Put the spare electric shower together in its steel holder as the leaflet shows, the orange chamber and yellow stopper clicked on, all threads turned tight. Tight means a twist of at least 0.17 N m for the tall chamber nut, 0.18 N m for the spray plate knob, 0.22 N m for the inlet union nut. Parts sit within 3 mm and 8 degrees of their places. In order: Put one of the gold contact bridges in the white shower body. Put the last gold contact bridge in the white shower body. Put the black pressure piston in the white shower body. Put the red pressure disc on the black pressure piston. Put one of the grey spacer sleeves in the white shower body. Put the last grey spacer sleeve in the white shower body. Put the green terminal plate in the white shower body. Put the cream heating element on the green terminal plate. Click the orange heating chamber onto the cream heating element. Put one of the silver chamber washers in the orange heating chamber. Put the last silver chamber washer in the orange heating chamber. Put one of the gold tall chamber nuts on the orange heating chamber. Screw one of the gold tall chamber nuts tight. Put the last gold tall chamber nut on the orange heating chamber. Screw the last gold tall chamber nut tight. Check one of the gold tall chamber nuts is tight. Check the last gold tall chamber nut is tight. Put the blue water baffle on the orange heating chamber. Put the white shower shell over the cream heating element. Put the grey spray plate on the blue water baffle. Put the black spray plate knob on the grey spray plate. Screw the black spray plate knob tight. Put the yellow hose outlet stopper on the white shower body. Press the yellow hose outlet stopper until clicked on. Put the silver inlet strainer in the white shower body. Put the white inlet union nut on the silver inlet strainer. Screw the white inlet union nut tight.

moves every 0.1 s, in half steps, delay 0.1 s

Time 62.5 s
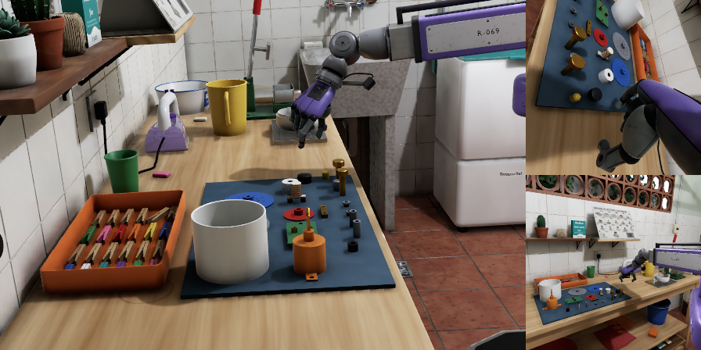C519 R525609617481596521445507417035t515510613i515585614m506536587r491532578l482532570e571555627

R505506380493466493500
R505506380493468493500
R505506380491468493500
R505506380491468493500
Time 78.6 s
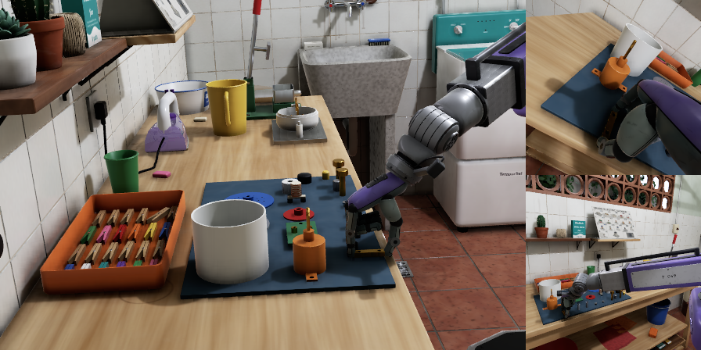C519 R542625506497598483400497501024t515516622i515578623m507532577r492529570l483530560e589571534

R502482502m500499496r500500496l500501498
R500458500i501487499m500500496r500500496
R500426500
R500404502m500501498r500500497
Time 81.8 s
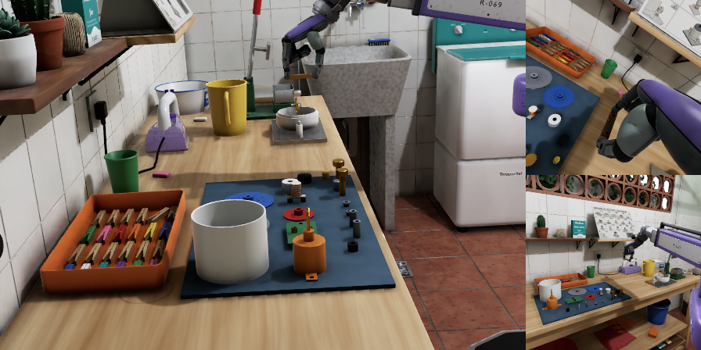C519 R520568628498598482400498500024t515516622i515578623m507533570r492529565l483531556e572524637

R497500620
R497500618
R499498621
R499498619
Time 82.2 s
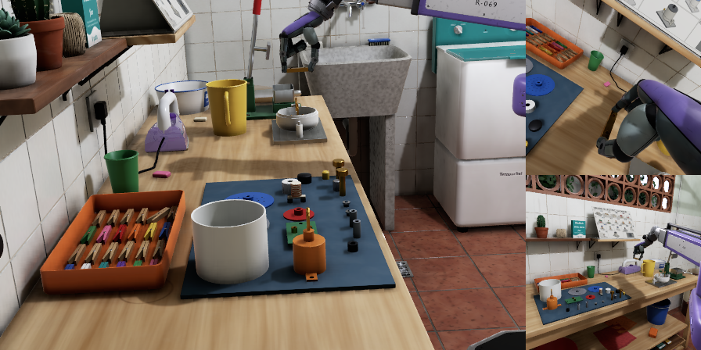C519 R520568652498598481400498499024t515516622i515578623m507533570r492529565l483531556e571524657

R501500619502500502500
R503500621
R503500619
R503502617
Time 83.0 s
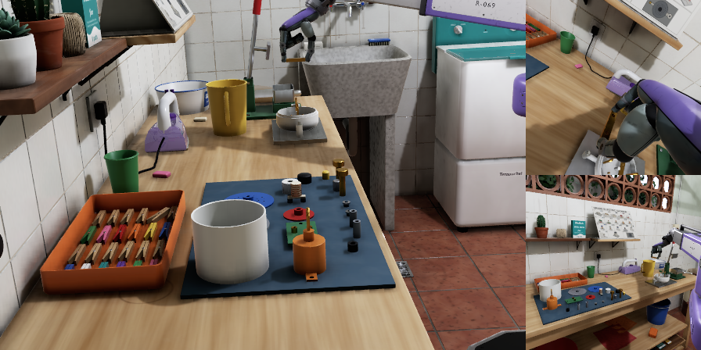C519 R521571699497598482400497499025t514514622i515577623m507533570r492529565l483531556e569527698

R503574585
R503590569502500500500
R501606544
R501610526
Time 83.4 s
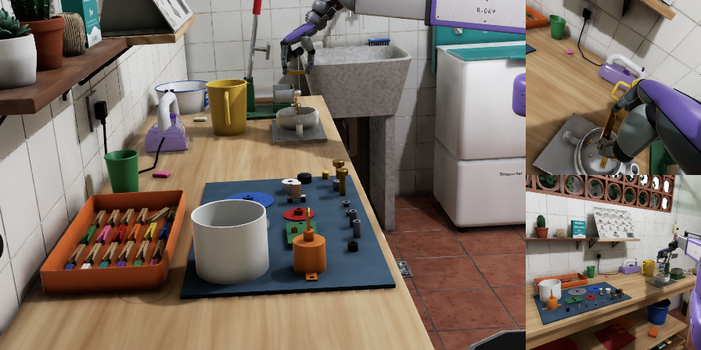C519 R522587715498598481400497498025t514515622i516577623m507533570r492529565l483531556e568542712

R501608510
R502598502t503512498i501489499
R502574498
R502552498
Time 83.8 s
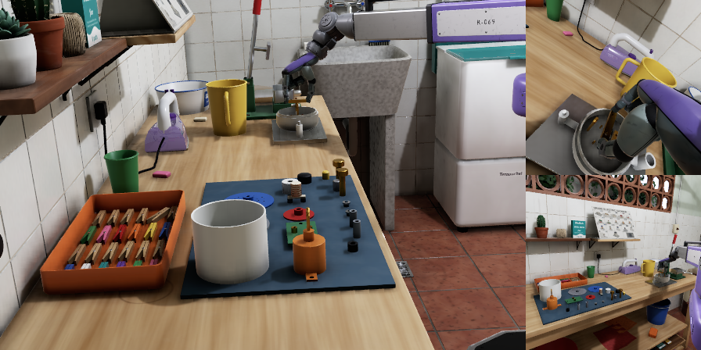C519 R522608718497598482400497499025t515515622i516577623m507533570r492529565l483531556e568559713

R500524498
hold
R500498498
hold
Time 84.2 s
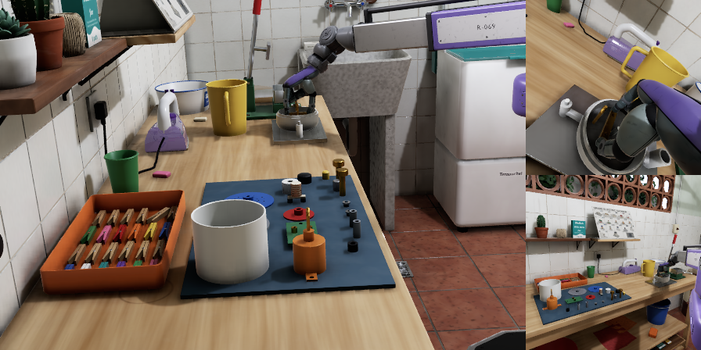C519 R522613718497598482400497499025t516515622i516577623m507533570r492529565l483531556e568562713

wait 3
R500498496
hold
R500498496
hold
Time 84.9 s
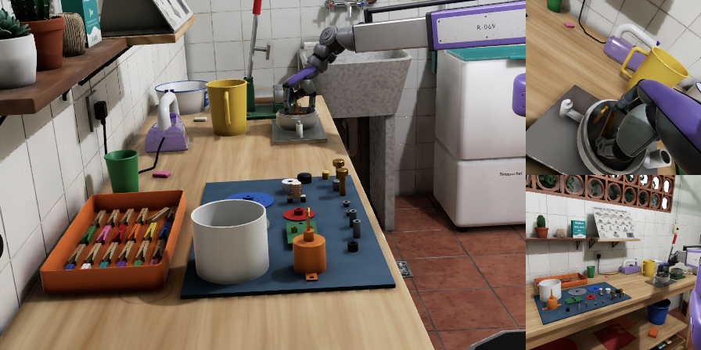C519 R522613718497598482400497499025t516515622i516577623m507533570r492529565l483531556e568562713

hold
R500498498502500500500
R500498496504500498500
R500500496506498499500
R500500496508498499500
R500504498
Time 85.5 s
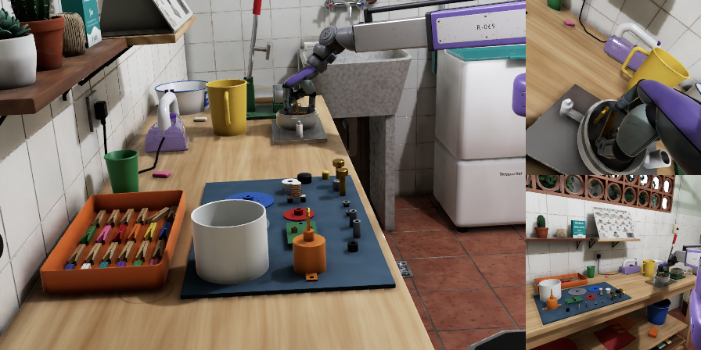C519 R522613717498599485400498498025t516515622i516577623m507533570r492529565l483531556e568561711

R500508498
R500514500502500500500
R500514498
R500508498
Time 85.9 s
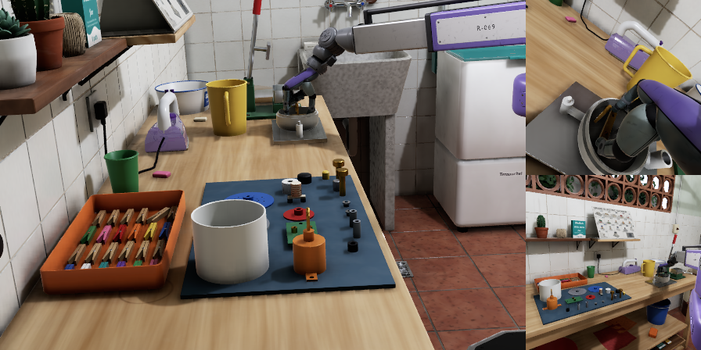C519 R521615717498599487400498498025t516515622i516577623m507533570r492529565l483531556e568563711

hold
hold
Rt500509499i500491500
Rt500503500i500497500r500500499
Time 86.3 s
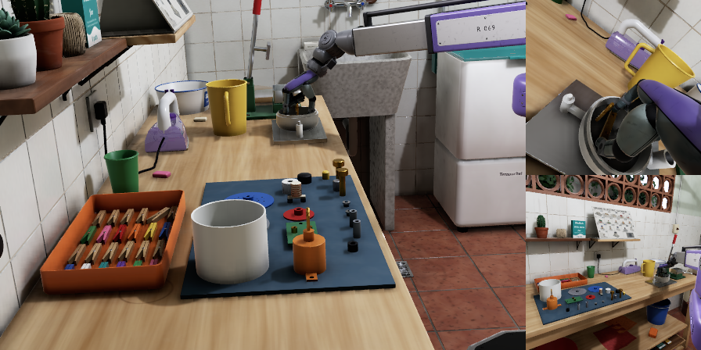C519 R521616717498599487400498498025t516515622i516577623m507533570r492529565l483531556e568564710

Rt500499500i501500500r500501500
Ri501500500r499500500
Rt500499500i500501500r500500499
Rr500500499
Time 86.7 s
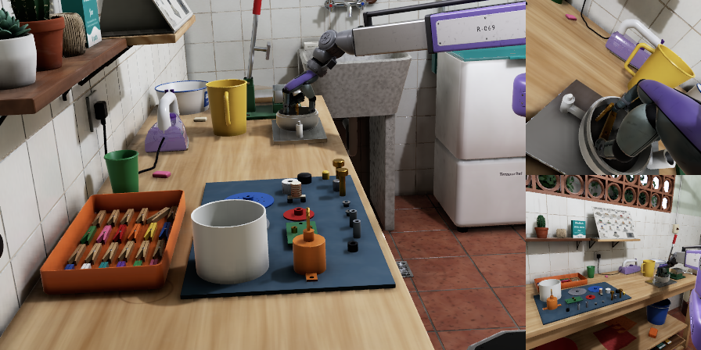C519 R521616717498599487400498498027t516513622i516578623m507533570r492529565l483532557e568564710

Rt500497500i500503500m500500501r501500500
Rt500497500i500503500r500500501
Rt500496500
hold
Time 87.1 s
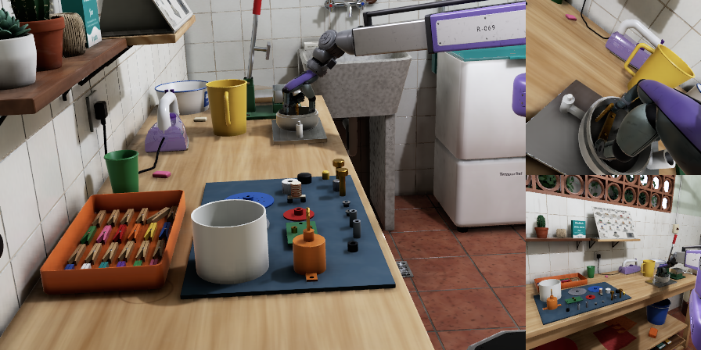C519 R521616717498599487400498498030t516512622i516582623m507532570r492529566l483531557e568564710

Rt501496500r500500499
Rt501495500
Rt501495499
Rt501494499
R504488498
R506470499t501493500
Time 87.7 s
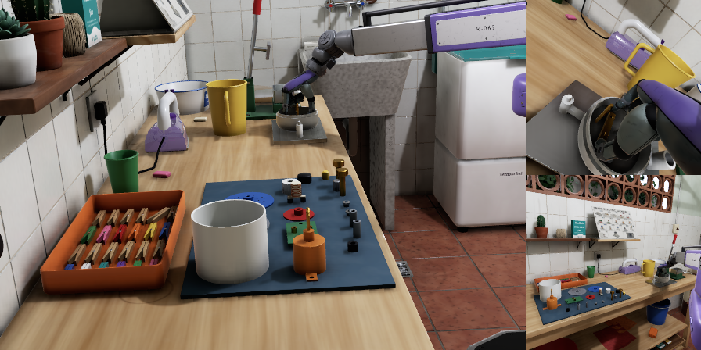C519 R521615717499599487400498498030t516512622i516582623m507532570r492529566l483531557e567563711

R506458481500498500500t499493500m499504516r499503512l499501514
R500456448502492502500i500496500
R495464413504486502500i499492500
R496476389506482503500i499491500
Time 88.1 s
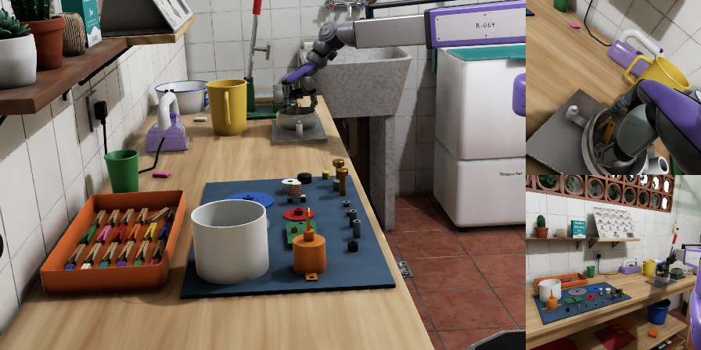C519 R521608709498599489400497493036t514505622i515578623m506536585r491532578l482532569e568557703

R497490381504480502500i500492500
R495496379504478504500t500502500i500494499
R493498379504478504500t501508500i501490499m500499498r500499498l501500499
R493500379504480504500t500502500i500499500m500500501r500499500l500500501
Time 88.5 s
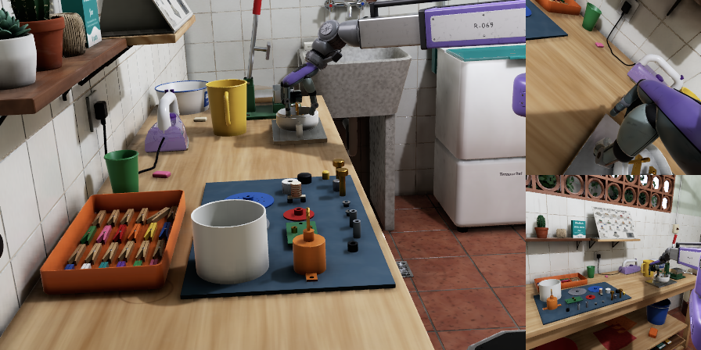C519 R520606686497600492402496479029t515508622i515568623m506536586r491532578l482532570e568556684

R495500381504480502500t500503500i500503500m500500501
R497502381504480502500t500504500
R497502381504478502500t500508500
R497502381504478504500t500510500r500500499
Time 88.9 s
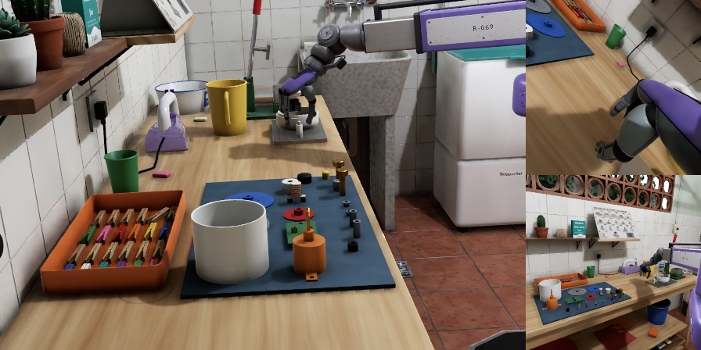C519 R518607665497600495406495467026t515512622i515570623m506536587r491531579l482532571e567556670

R497500381504480504500t500511500
R501500381504480504500t500501500i500499500m500500499l501500500
R503500380504480502500t501505499i501492499m500499497r500499497l501500498
R505500382504480504500t500501500i500501500m501500500r500500499l501501500
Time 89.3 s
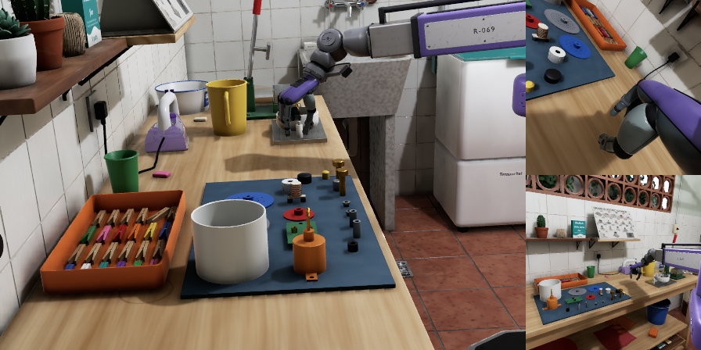C519 R518607642495600498411494454017t515521622i516569623m506536586r491531578l482532570e566556652

R505500382504480504500t500501500m500500501
R507502380504478504500t500504499i499500500m500499500r500500499l501500500
R509502382504478502500t500501500i500503500m500500501r500500501l500500501
R513502381504478502500r500500501
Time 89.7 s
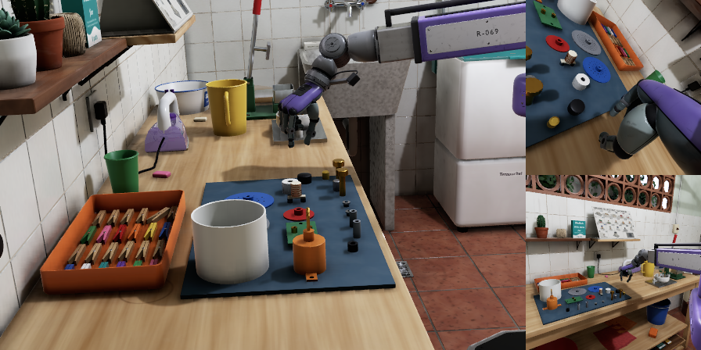C519 R518608615492600501420494440012t515525621i515569622m506536586r491531578l482532570e567556630

R515500383502480502500t500505500i500499500m500500499r500500499l501500500
R515500385502480504500t501510498i501492499m500498496r500499496l501499497
R515500383504480504500t501511497i501489499l502499496
R519502381504480504500t499496501i499505501m500501502r500500501l500501502
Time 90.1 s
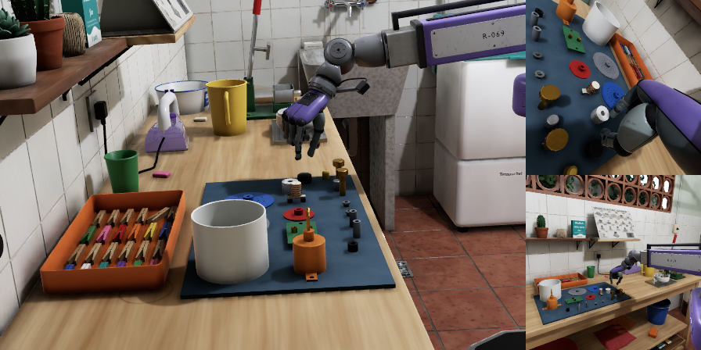C519 R521608592490599503429495430001t516533620i516563622m507534584r491531576l482531567e568556612

R521502384504480502500t499493502i499508501
R523502384502480502500t499492502i499506501l500501502
R523500384504480502500l500500501
R524500386504480504500l500500501
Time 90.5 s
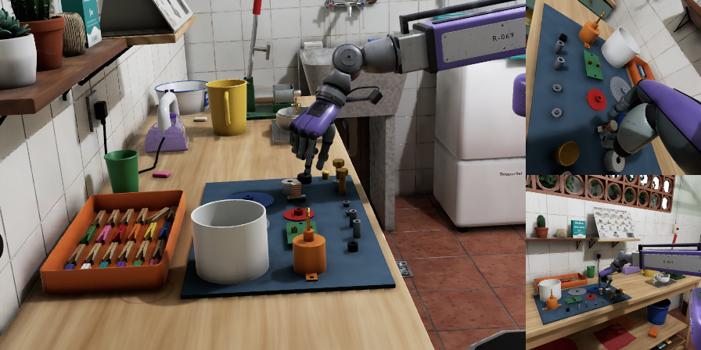C519 R525609569488599505439496421013t515525622i515570623m507536587r491531579l482532570e569556594

R524500386504480504500
R526502386502480502500
R526502386502480502500
R526502386504480502500
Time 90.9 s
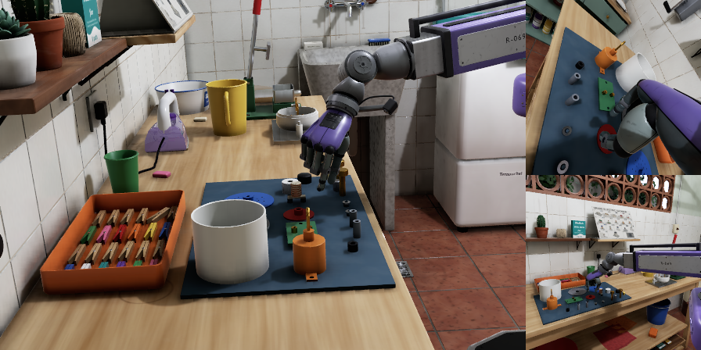C519 R529609546485599506451498413013t515525622i515570623m507536587r491531579l482532570e571557577

R526504386504480504500
R524508386502480504500
R524516392502480502500
R523524400502482502500
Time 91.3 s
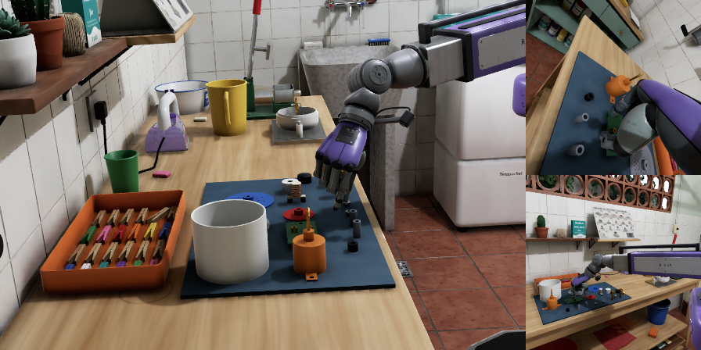C519 R534611523482598507463499407013t515525622i515570623m507536587r491531579l482532570e572558558

R518528424502486502500
R511530453500490502500
R504524480
hold
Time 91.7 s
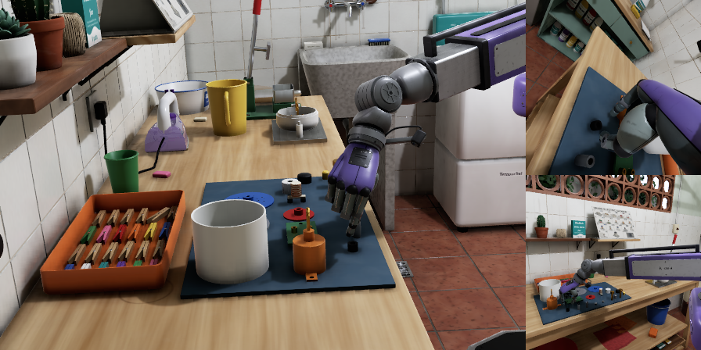C519 R536617512480598507470500405013t515525622i515570623m507536587r491531579l482532570e572563549

R500502500
R500498502500500500500
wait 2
R502506502
R500512504
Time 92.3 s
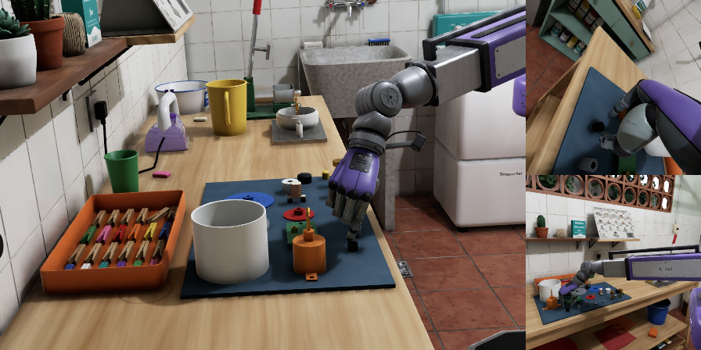C519 R536617512480598506470500405013t515525622i515570623m507536587r491531579l482532570e572564549

R500518504
R500518504
R502518502
R502518502
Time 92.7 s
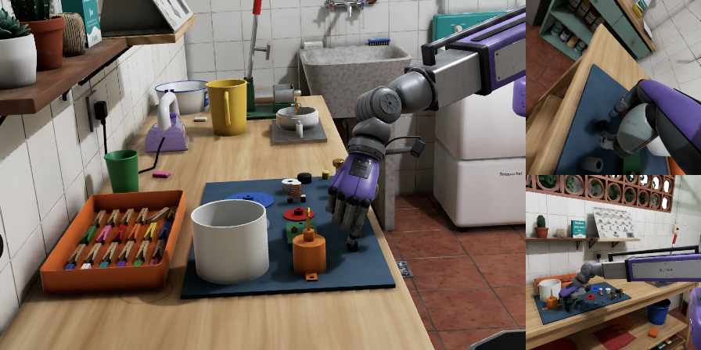C519 R536621512480598506470500405013t515525622i515570623m507536587r491531579l482532570e572567549

R500518502
R500516502
hold
hold
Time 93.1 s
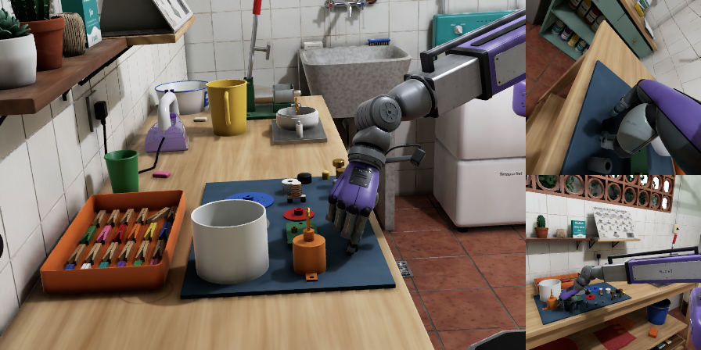C519 R536624512480598507470500405013t515525622i515570623m507536587r491531579l482532570e572569549

hold
R500500500
R500496500t501501501i500495500
Rt501504500i501492499
Rt501505500
Rt500505500
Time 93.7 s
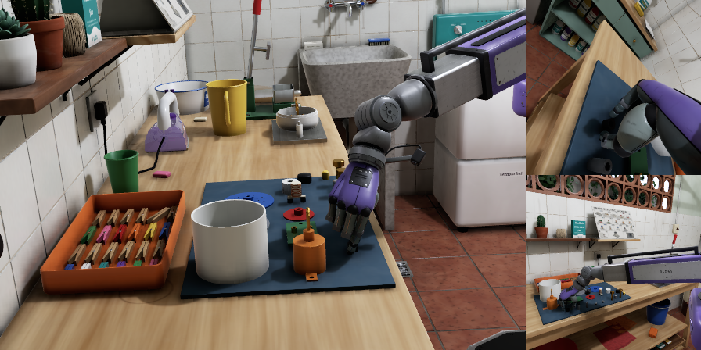C519 R536624512480598507470500405008t515527622i516564622m507536587r491531579l482532570e572569549

Rt500504500i499500500
Rt500504500
Rt500505500
Rt500505500i501497500
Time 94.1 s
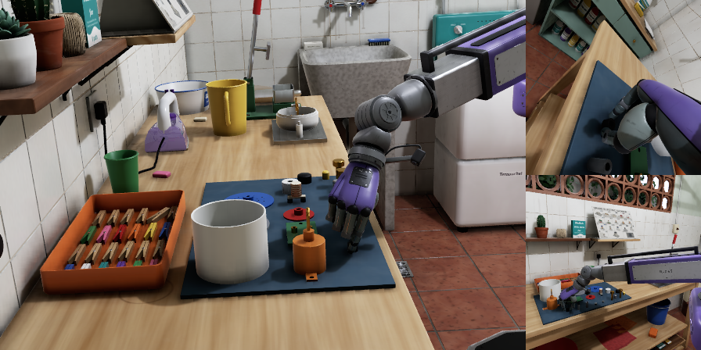C519 R536624512480598506470500405003t515531622i516563622m507536587r491531579l482532570e572569549

Rt500505500i501495499
Rt500502499i500497500m500500499r500500499
Rt501507497i501493499m500499497r500499497l501500498
Rt501512495i501489497m500498496r500499496l502499496
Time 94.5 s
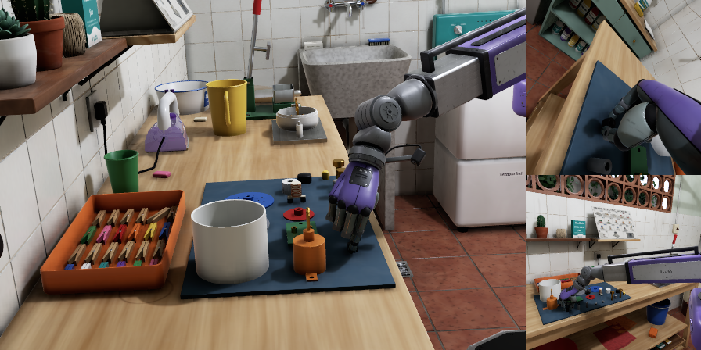C519 R536624512480598507470500405001t515534622i516563622m507536586r491531578l482532570e572569549

Ri502488497m500498496r500499496
Rt501512496i502488497m500498496r500499496l502499496
Rm500498496r500499496l501499496
Rm500499496r500499496l501499496
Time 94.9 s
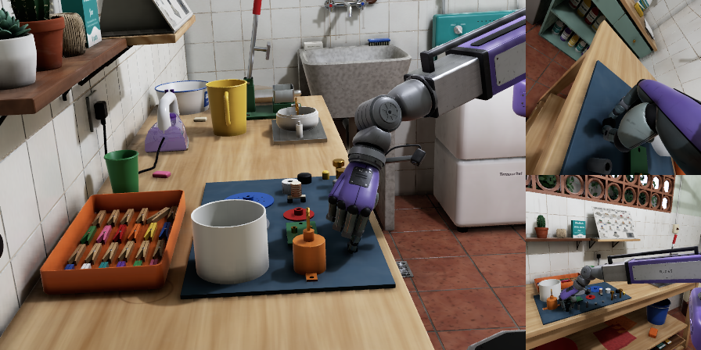C519 R536624512480598506470500405000t515535622i516562622m507534581r492530574l483531565e572569549

Rm500499496r500499496l501499496
Rm500499496r500499496
Rt502512496m500499496r500499496l500500498
R502498502m500499496r500499496
R502498504
R501498506m500500497r500500496l500501499
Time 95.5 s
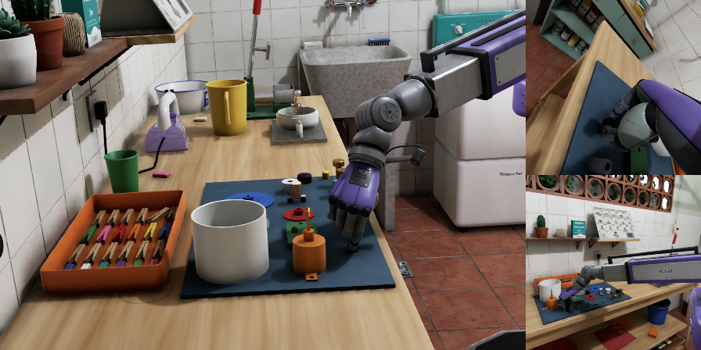C519 R536624512480598506470500405000t515535622i516562622m507532574r492528568l483530559e572569549

R502498504
hold
Rm500501498r500500497l501501499
hold
R500488504
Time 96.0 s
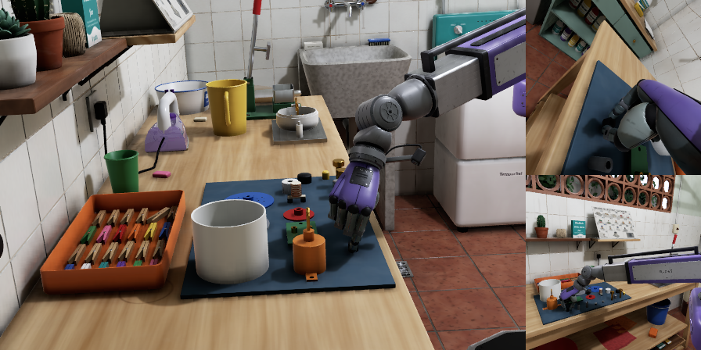C519 R536624512480598506470500405000t515535622i516562622m507533571r492528565l483531557e572569549

R499470508
R497454528500504500500
R494446560500510500500
R488452591500516500500
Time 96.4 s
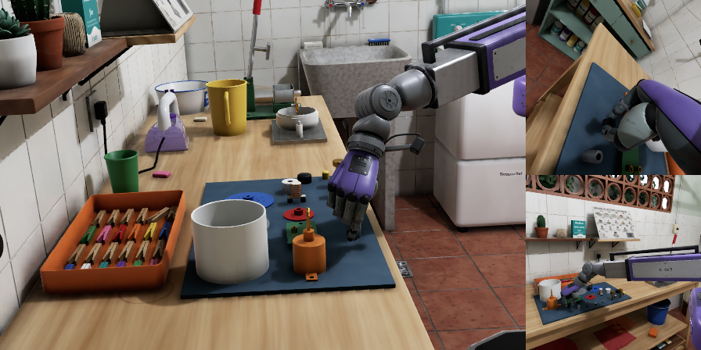C519 R536617518480598507467500405000t515535622i516562622m507533570r492528564l483531556e573563554

R484460609500520500500
R483474617500520500500
R483480621500520500500
R483484623500522500500
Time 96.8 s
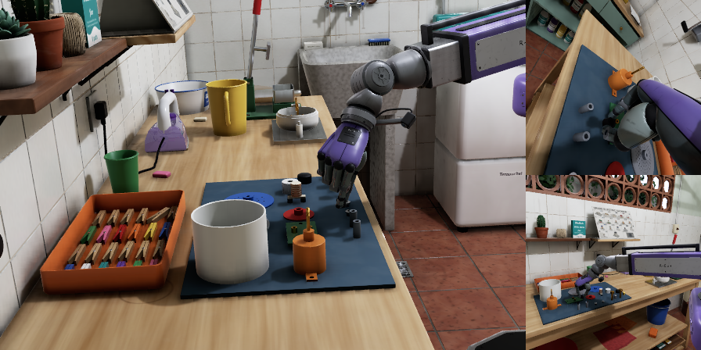C519 R533611540481598509455499411000t515535622i516562622m507533570r492528564l483531556e574558571

R483486623502522500500
R483488623502522500500
R483488621502520500500
R485488621502520500500
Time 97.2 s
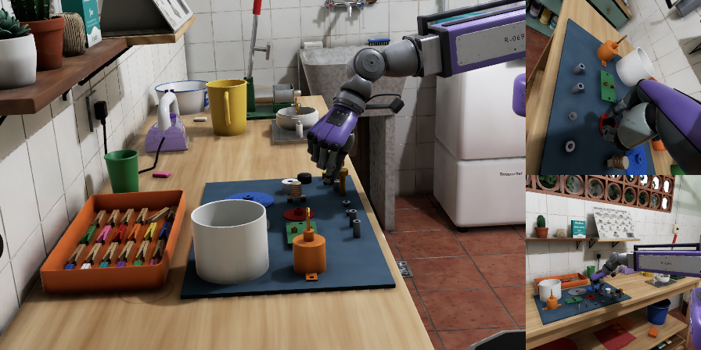C519 R530608563483598511443499418000t515535622i516562622m507533570r492528564l483531556e576556588

R485488621502522500500
R485488623502522500500
R483488621502522500500
R485488623502522500500
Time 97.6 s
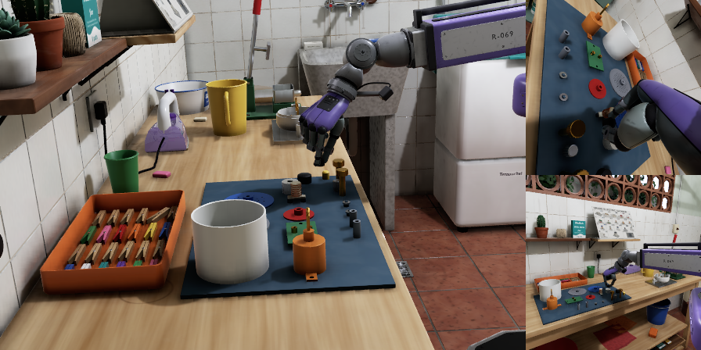C519 R527606587485598513432499427000t515535622i516562622m507533570r492528564l483531556e576554604

R487488621502522500500
R487488621502520500500
R487488623502520500500
R489488623502522500500
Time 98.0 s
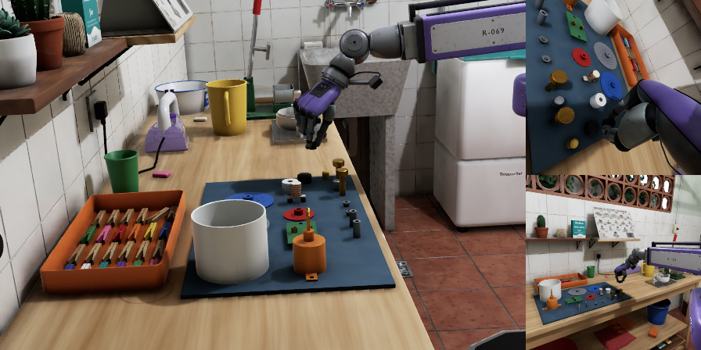C519 R525604611487598515422499437000t515535622i516562622m507533570r492528564l483531556e576552621

R491488624502522500500
R491488622502522500500t503512496r500501498
R491488622502522500500
R491488622502522500500
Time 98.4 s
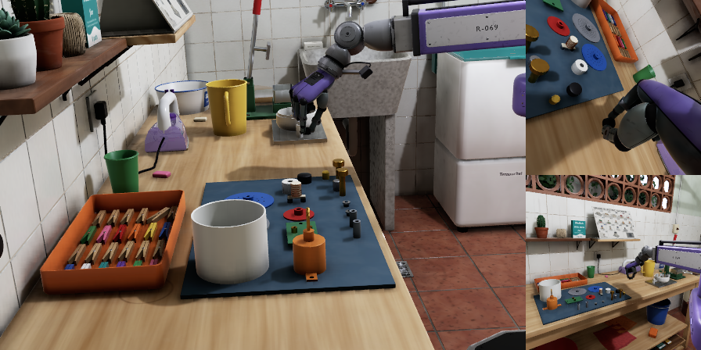C519 R524601635489598517414499449000t516535622i516562622m507533570r492529564l483531556e575550637

R493488622502522500500
R493488622502520500500
R493488620502520500500
R495488622502522500500
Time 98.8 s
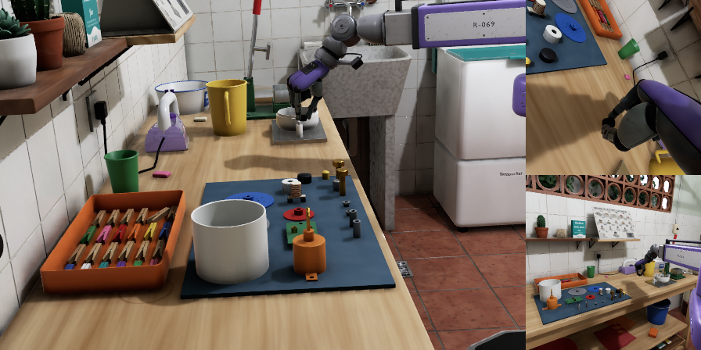C519 R523599656491598518408499460000t517535622i516562622m507533570r493529564l483531556e574549649

R497486622502522500500
R497486622502522500500
R495488622502522500500
R495490620502522500500
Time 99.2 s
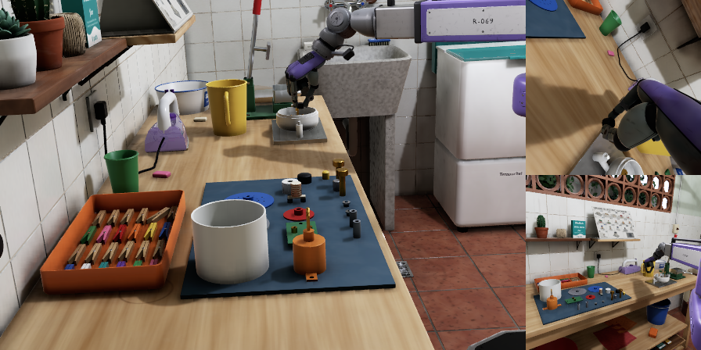C519 R523597683494598519403499476000t517535622i516562622m507533570r493529564l483531556e573546670

R497492620502522500500
R497498622502522500500
R497508620502520500500
R496524610502520500500
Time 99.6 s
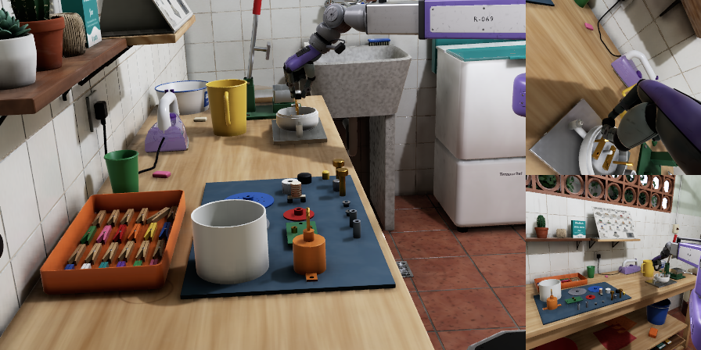C519 R522597707497598520401499490000t517535622i516562622m507533570r493529564l483531556e571546688

R498544594502518500500
R499554564502512500500
R498550534
R499536512t500512496
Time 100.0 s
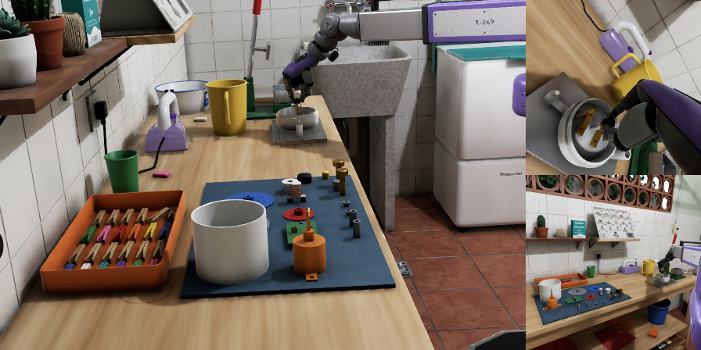C519 R522606722499598521400500499000t517535622i516562622m507533570r493529564l483531556e569554699

R500516500
hold
hold
hold
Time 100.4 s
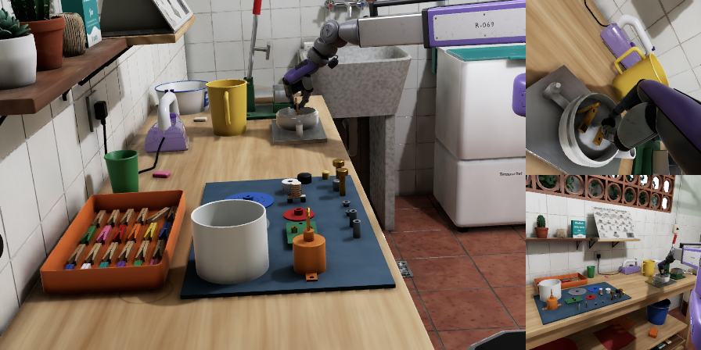C519 R522608722499598521400499499000t515535622i516562622m507533570r493529564l483531556e569556699

hold
hold
R498498496
hold
R498498496
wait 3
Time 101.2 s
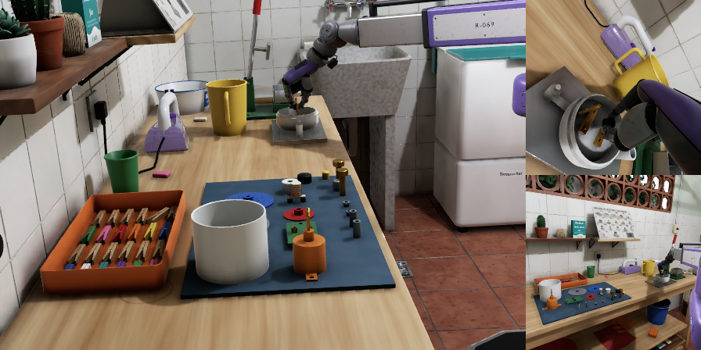C519 R522608722499598521400499499000t515535622i516562622m507533570r493529564l483531556e569556698

R502506498
R504516498500502500500
R504526500
R502532500
R500528498
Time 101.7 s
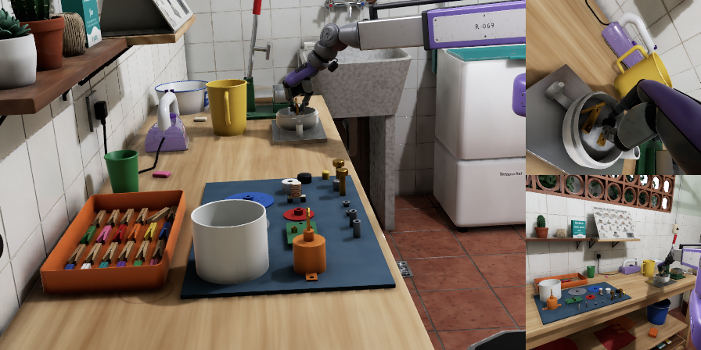C519 R522611722499598521400499500000t515535622i516562622m507533570r493529564l483531556e569559698

R500522498
R500512498
Rt502512496
hold
